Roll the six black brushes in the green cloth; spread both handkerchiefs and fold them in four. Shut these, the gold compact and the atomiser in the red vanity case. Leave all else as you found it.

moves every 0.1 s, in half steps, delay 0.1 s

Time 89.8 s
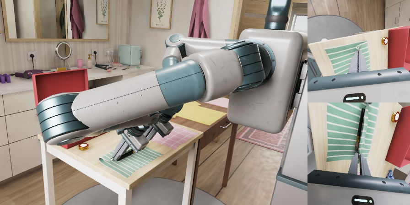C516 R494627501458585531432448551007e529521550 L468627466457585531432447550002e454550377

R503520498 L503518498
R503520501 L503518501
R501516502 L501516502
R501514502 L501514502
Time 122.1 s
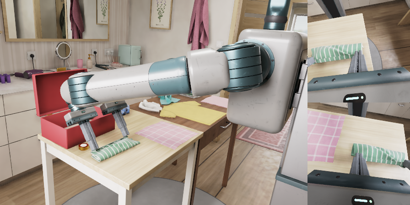C516 R474625516546582465440500420002e524547531 L446625477547581465440500420002e452548430

hold
hold
R499504503 L497502502
R501504502e482518416 L493504504
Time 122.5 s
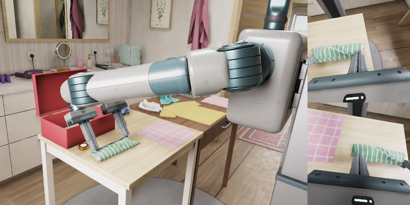C516 R474625516546582465440500420002e525546532 L446625477547581465441500420002e452548430

R503504501499498498500e484518413 L493506507
L493508507499500498500
hold
hold
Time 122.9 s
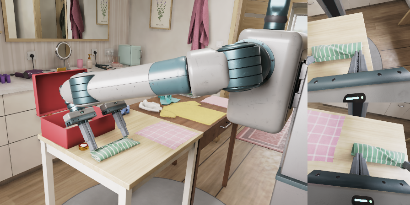C516 R474625516547581465441499420002e523549522 L444626478547581465441500420002e453548432

hold
hold
L498502501
hold
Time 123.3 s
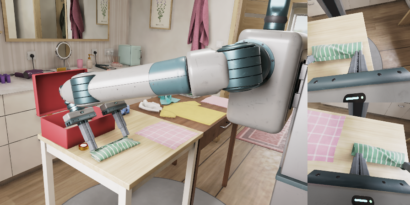C516 R474625516547581465441499419002e523549522 L444626478547581465441500420002e453548433

R504502502
hold
R504502502500500500514 L501502502498500501514
hold
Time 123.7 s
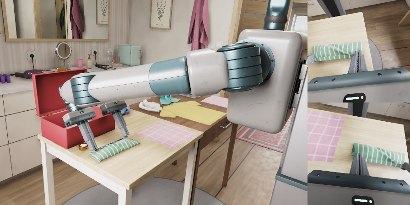C516 R474625516547581465441499419003e523549522 L444626478548581465441500419005e453548433

hold
hold
R499500503501500502500e499490510 L499500503501500502500
R496496505504500502500e505476544 L498496504502500503500
R494490509506502506500e508462571 L493490507504500507500e489480479
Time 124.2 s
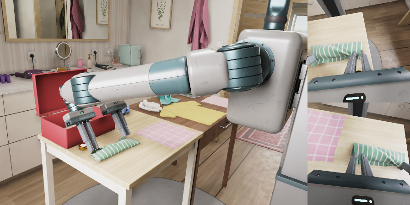C516 R474625516547581465441500419016e523549522 L444626478547581465441500419016e453548433

R493486512505502508500 L489484509506500510500
R491480513506502510500 L489478512508500512500
R491478513508500512500 L490474511510500512500
R492476510511500517500 L493474507512500516500
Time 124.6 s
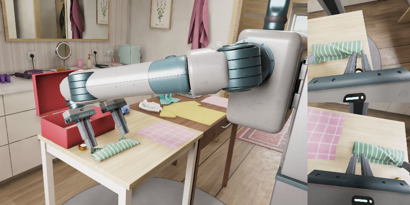C516 R472623518544584468441501420016e525543535 L442624479543584467441499419016e452545430

R495476508514500522500 L495474503516500521500
R500472507518500529500 L497472502520500528500
R504470507521502532500 L501470502522500531500
R508466505522502534500 L502466499523500533500
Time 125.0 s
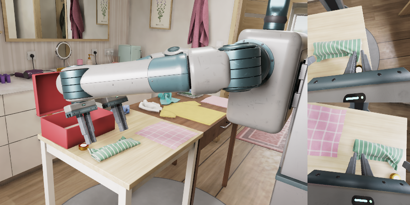C516 R471619519534591476441501419016e529533549 L441619480533591475441499420016e449541421

R507466503523500533500 L503464501525500531500
R506466501522500531500 L502464499524500530500e493466414
R506472501517500527500 L503472501521500525500e496470427
R506480501513500520500 L503480501515500519500
